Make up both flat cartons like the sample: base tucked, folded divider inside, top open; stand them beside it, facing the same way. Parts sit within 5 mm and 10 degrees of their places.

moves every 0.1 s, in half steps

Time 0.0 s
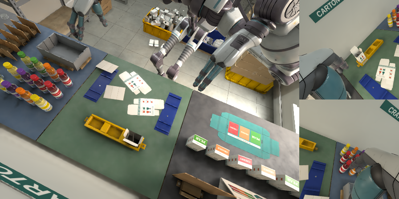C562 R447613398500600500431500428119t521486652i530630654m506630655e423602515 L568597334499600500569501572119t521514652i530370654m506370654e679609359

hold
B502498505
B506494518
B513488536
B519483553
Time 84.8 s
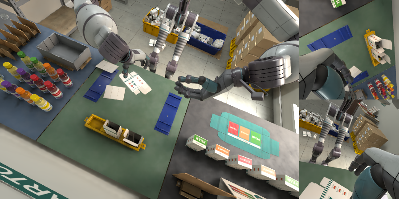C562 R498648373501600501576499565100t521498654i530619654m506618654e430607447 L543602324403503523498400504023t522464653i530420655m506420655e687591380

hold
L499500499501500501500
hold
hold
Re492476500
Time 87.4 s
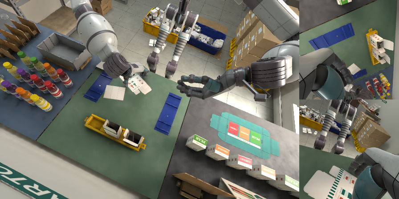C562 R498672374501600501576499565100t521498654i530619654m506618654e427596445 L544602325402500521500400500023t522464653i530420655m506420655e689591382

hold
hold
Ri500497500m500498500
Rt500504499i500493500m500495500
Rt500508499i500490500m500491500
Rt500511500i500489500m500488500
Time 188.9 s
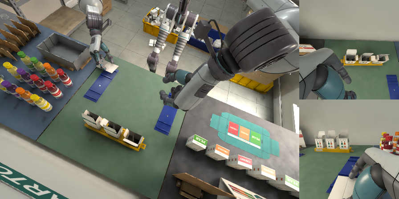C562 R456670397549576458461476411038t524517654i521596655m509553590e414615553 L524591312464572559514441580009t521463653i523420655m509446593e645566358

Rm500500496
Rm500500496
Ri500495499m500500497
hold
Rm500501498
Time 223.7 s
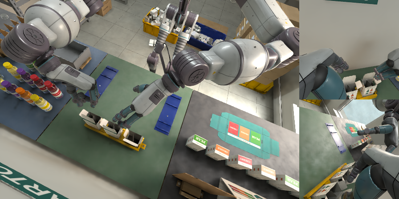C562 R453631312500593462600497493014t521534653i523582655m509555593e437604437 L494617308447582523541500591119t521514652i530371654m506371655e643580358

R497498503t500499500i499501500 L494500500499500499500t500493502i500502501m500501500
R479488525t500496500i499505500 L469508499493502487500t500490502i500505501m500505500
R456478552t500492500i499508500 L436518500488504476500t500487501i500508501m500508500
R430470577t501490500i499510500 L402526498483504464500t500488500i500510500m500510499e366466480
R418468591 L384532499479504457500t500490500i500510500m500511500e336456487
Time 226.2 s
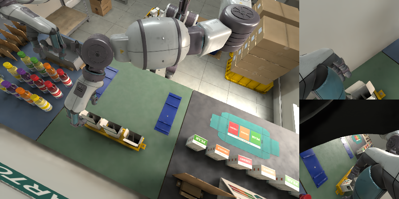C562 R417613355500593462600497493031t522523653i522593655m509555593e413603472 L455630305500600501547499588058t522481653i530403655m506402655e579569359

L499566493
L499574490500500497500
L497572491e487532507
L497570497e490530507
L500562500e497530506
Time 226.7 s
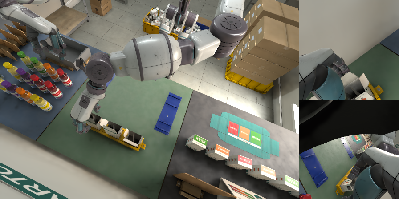C562 R417613354500593462600497493031t522523653i522593655m509555593e413603472 L454646304501600501547498588058t522481653i530403655m506402655e576578361

L501550501e501526504
L503534500
L500514500
hold
L499500501
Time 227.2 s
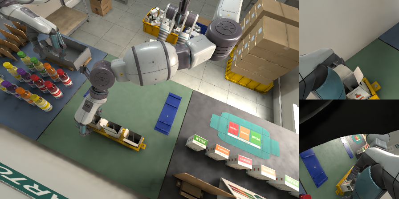C562 R417613355500593462600497493031t522523653i522593655m509555593e413603472 L454655304501600501547499588058t522481653i530403655m506402655e576582361

Lt500498500i500502500m500502500
Lt500495500i500506500m500505500
Lt500491500i500509500m500509500
Lt500489500i500511500m500511500
Lt500491500i500506500m500505500
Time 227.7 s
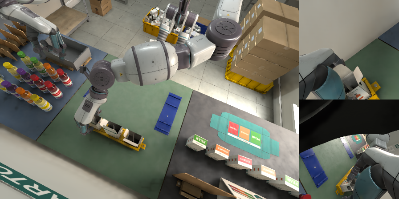C562 R417613355500593462600497493031t522523653i522593655m509555593e413603472 L454656304501600501547499588042t522474653i530411655m506411655e576582361

Lt500497500i500504500m500505500
Lt500499499i500503499m500500499
Lt500496498i500505498m500501499
Lt501493498i500506498
Li500505499m500501500
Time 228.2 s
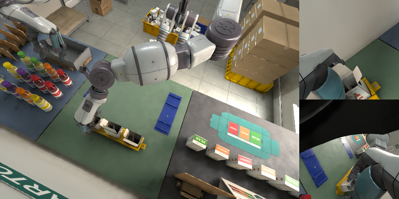C562 R417613355500593462600497493031t522523653i522593655m509555593e413603472 L454656304501600501547499588039t521473653i530414654m506414654e576582361

Lt501492499i500506499m500502500
hold
hold
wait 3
L501502499
hold
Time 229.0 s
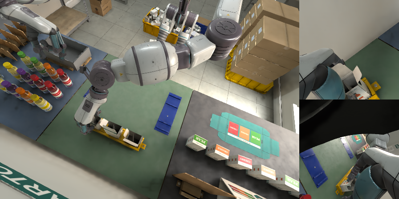C562 R417613355500593462600497493031t522523653i522593655m509555593e413603472 L454656304501600501547499588038t521472653i530414654m506414654e576582361

hold
hold
L500500500499496501500
L500500500497490503500
L500500503496488501500
L498500504497488500500
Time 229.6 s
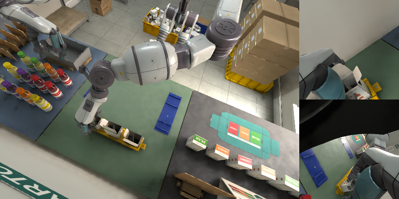C562 R417613355500593462600497493031t522523653i522593655m509555593e413603472 L454656304500600500543500590038t521472653i530414654m506414654e576582361

L498500504497488500500
L500500503497488500500
L500500503497492500500
hold
hold
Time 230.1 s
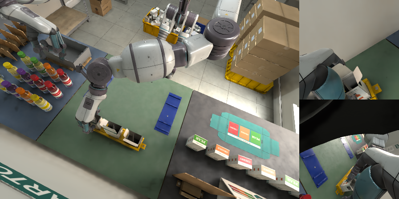C562 R417613355500593462600497493031t522523653i522593655m509555593e413603472 L454656305500600497535502594038t521472653i530414654m506414654e574582362

hold
Lt501496500i500502500
Lt500499500i500499500m500501500
Lt500501500m500499500
Li500499500
Lt500501500i500499500m500498500
Lt500501500i500499500m500498500
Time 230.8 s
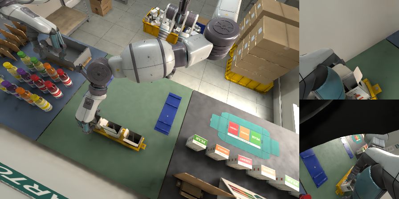C562 R417613355500593462600497493031t522523653i522593655m509555593e413603472 L454656305500600497535502594042t521474653i530413655m506412655e574582362

Lt500505500i500495500m500495500
Lt500508500i500491500m500491500
Lt500506500
hold
Li500498500
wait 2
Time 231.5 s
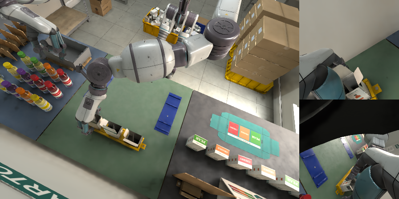C562 R417613355500593462600497493031t522523653i522593655m509555593e413603472 L454656305500600497535502594058t521481653i530403655m506403655e574582362

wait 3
L500490500
L500472500
L500444500e503466494
L501418499e504452493
L506398497e513444493
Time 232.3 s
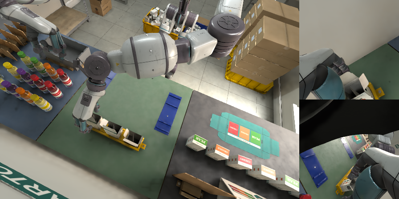C562 R417613355500593462600497493031t522523653i522593655m509555593e413603472 L454648304500600497534503594058t521481653i530403655m506403655e575576361

L516390493503502500500e524444491
L546412482503508500500e554456482
L586460466504514499500e590480473
L605498456506516500500e610500474
L602512456506516500500e601508479
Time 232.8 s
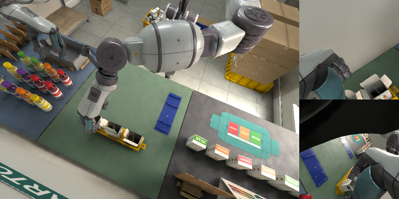C562 R416613355500592462600497493031t522523653i522593655m509555593e413603472 L466628300500600499541501591058t521481653i530403655m506403655e592568356

L572510471506512500500
L534504487
hold
hold
hold
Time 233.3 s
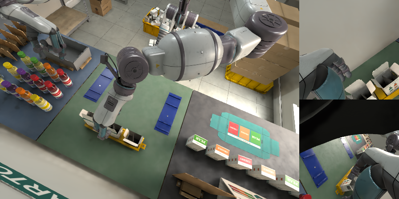C562 R416613355500592462600497493031t522523653i522593655m509555593e413603472 L478630296500600501547499588058t521481653i530403655m506403655e601569355

L499530496499500499500
L497558494
L493576496497500500500e489536502
L493572496497500500500e489530502
L497570497e491530503
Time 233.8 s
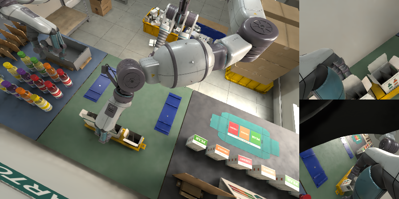C562 R417613354500593462600497493031t522523653i522593655m509555593e413602472 L477643294500600500547500588058t521481653i530403655m506403655e599575355

L501568499
L501556499
L500542500
L500526500
hold
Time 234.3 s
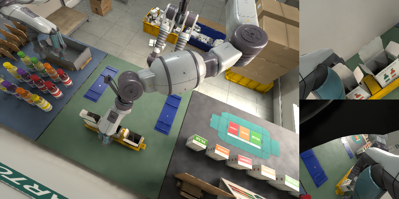C562 R417613355500593462600497493031t522523653i522593655m509555593e413603472 L477656294501600500547500588058t521481653i530403655m506403655e598582356

hold
L500500503t500498500i500502500m500502500
Lt500494500i500505500m500505500
L500500500t500491500i500508500m500509500
Lt500489500i500510500m500511500
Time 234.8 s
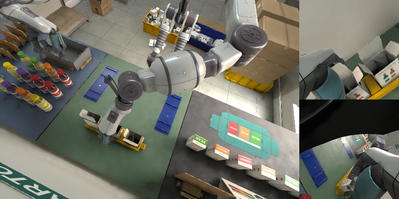C562 R417613355500593462600497493031t522523653i522593655m509555593e413603472 L477656294501600500547500588052t521478653i530406655m506406655e598582356

Lt500499500i500501500m500501500
Lt501495499i500503499m500501499
Lt501493499i500504499m500500499
Lt501492499i500506499m500503499
hold
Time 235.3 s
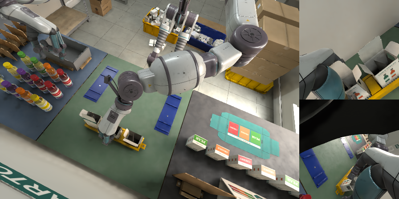C562 R417613355500593462600497493031t522523653i522593655m509555593e413603472 L477656294501600500547500588038t521471653i530412654m506412654e598582356

Li500506499m500503500
Lt500494499m500502500
hold
Lt500493499
hold
L499500501499496501500
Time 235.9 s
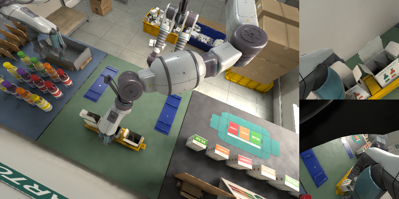C562 R417613355500593462600497493031t522523653i522593655m509555593e413603472 L477656294501600500547500588038t521471653i530412654m506413654e598582356

L500500503499490501500
L498500504499488501500
L499500501499488501500
L499500501499488501500
L500500503497488500500
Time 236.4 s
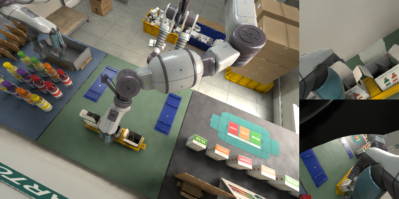C562 R417613355500593462600497493031t522523653i522593655m509555593e413603472 L477656295499600498537502593038t520471653i530413654m506413654e597582356

hold
L499500501
hold
Lt503493499
hold
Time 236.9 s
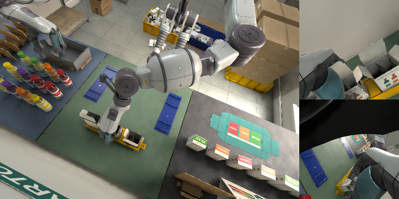C562 R417613355500593462600497493031t522523653i522593655m509555593e413603472 L477656295500600498535502594038t521471653i530413654m506412654e596582356

hold
hold
hold
Lt501496500i500502500m500501500
Lt499500500i500500501m500501500
Lt500501500i500499500m500499500
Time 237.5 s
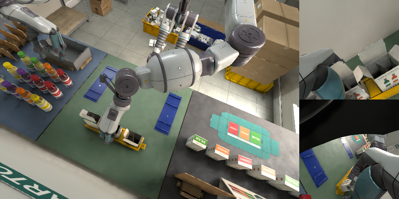C562 R417613355500593462600497493031t522523653i522593655m509555593e413603472 L477656295500600498535502594039t521472653i530412655m506412654e596582356

Lm500499500
Lt500501500i500499499m500498500
Li500498500m500498500
Lt501506500i500495500m500495500
Lt501508500i500492500m500492500
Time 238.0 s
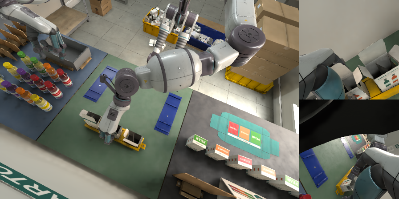C562 R417613355500593462600497493031t522523653i522593655m509555593e413603472 L477656295500600498535503594047t521476653i530409654m506408654e596582356

hold
hold
hold
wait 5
L500492500e500488500
L500474500e501480499
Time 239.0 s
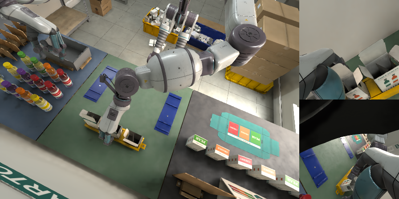C562 R417613355500593462600497493031t522523653i522593655m509555593e413603472 L477655295500600497535503594058t521481653i530403654m506403654e596582356

L500448500e504470496
L501428501e506464495
L501404499e510452496
L503386500e510444496
L527398502e534448495
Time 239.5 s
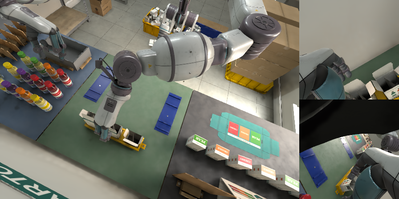C562 R417613355500593462600497493031t522523653i522593655m509555593e413602472 L477632295499600497535503594058t521481653i530403654m506403654e598571355

L569430506e571462491
L605458506e608474492
R504500499 L621476509e619486495
L616482509e617490502
L599488509503500500500e599494506
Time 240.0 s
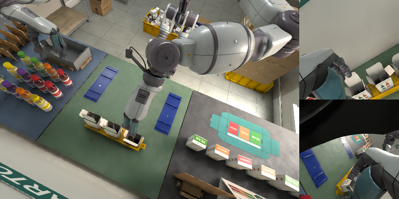C562 R417613354500593462600497493031t522523653i522593655m509555593e413603472 L501623297499600497535504594058t521481653i530403654m506403654e623564354

L568492508e566496506
L532498505
L507502502
hold
hold
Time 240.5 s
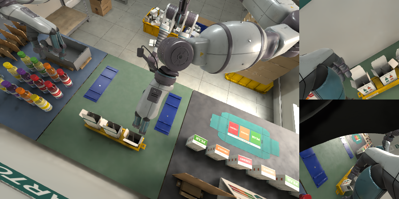C562 R417613355500593462600497493031t522523653i522593655m509555593e413602472 L509622298499600498535502594058t521481653i530403654m506403654e632564355

hold
hold
L503500500
hold
hold
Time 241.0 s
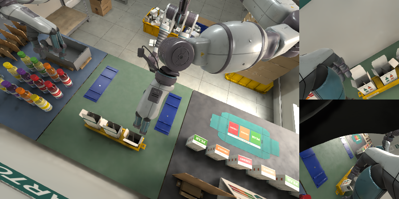C562 R417613355500593462600497493031t522523653i522593655m509555593e413602472 L510622298499600498535502594058t521481653i530403654m506403654e632564355

hold
hold
hold
hold
hold
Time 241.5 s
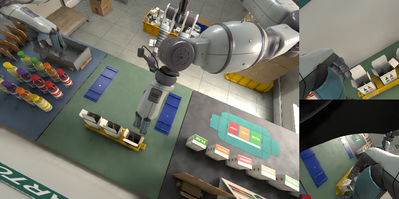C562 R417613355500593462600497493031t522523653i522593655m509555593e413602472 L510622298499600498535502594058t521481653i530403654m506403654e632564355

done
